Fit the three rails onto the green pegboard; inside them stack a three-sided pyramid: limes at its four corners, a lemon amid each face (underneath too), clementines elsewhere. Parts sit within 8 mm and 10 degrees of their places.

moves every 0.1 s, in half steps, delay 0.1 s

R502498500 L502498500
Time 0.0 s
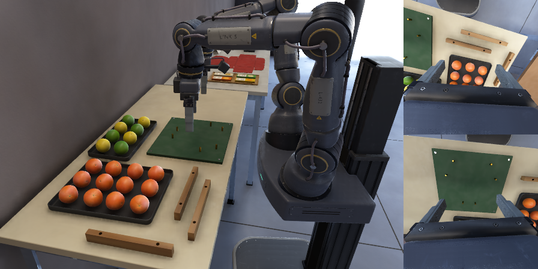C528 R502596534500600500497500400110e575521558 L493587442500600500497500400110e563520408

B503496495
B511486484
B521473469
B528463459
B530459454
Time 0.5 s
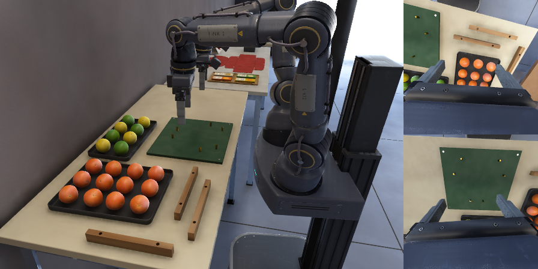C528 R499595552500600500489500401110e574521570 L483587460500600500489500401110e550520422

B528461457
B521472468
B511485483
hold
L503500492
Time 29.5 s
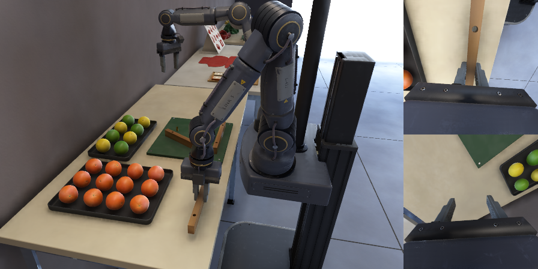C528 R461597599500600500433500426068e538534588 L500642430500600500598500480017e549521429

L496470607500514500500
L494486622502522500500
L495492628502530500500
L497494626502534500500
L495494628502536500500
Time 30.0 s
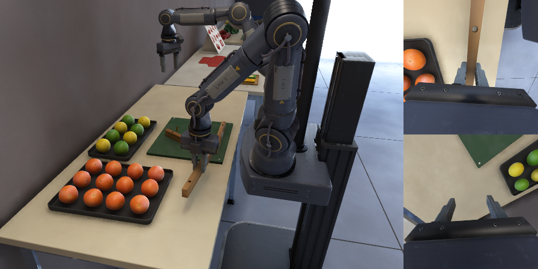C528 R460597599500600500433500426068e538534588 L498636459500600499592500462017e543520434

L495496628502538500500
L495496628502538500500
L495496628502538500500
L495494628502538500500
L495494628502538500500
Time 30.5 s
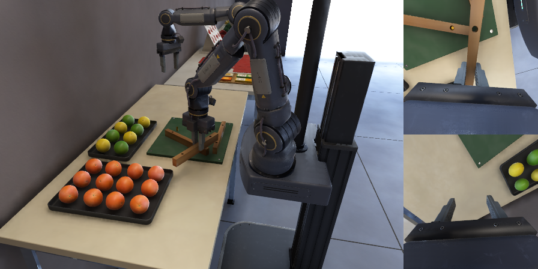C528 R461597600500600500433500426068e538534588 L496635492500600500575500434017e530521451

L495494628502538500500
L493496626502536500500
L493496628502536500500
L494494624502536500500
L494494624502534502500
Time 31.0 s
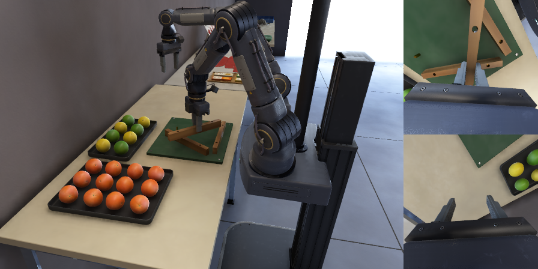C528 R461597600500600500433500426068e538534588 L494633529500600500546500411017e521526473

L496498620500526502500
L495506614500518500500
L496520589502510500500
L496532559502506502500
L498536531502502502500
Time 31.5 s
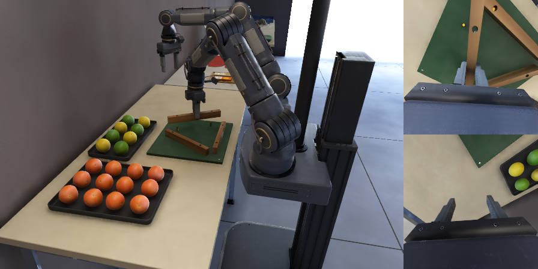C528 R461597600500600500433500426068e538534588 L493637555500600500531500405017e516537492

L501530508
L502518498
hold
hold
hold
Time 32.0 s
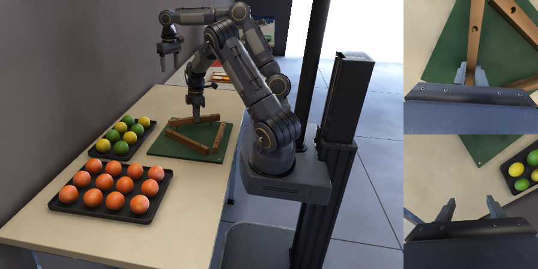C528 R461597600500600500433500426068e538534588 L493642556500600500531501405017e515539495

hold
hold
L501496496
hold
L501498496
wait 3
L500500498
L498502498
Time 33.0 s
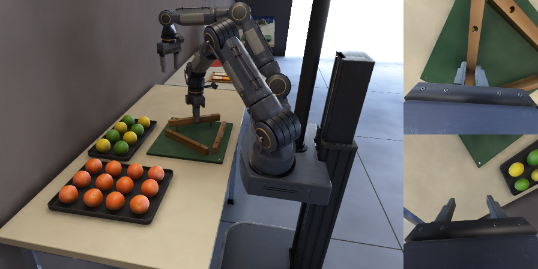C528 R461597600500600500433500426068e538534588 L493642556500600500531501405017e515539495

L498504498
L500508498
L502510498
L502510498
L502510498
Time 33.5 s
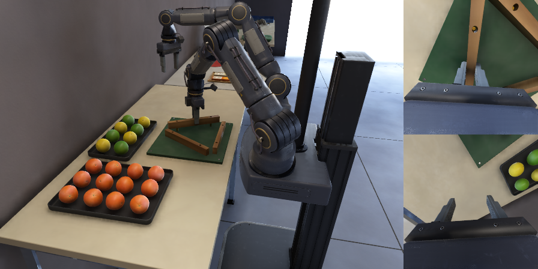C528 R461597600500600500433500426068e538534588 L492644556500600501531501405017e514540496

L501510496
L501510496
L501510496
L502510498
L502510498
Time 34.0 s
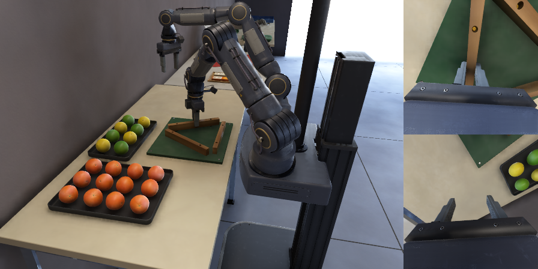C528 R461597600500600500433500426068e538534588 L492647556500600501532501405017e514541497

L502510498
L502510498500500500500
L502512498
L502498498
hold
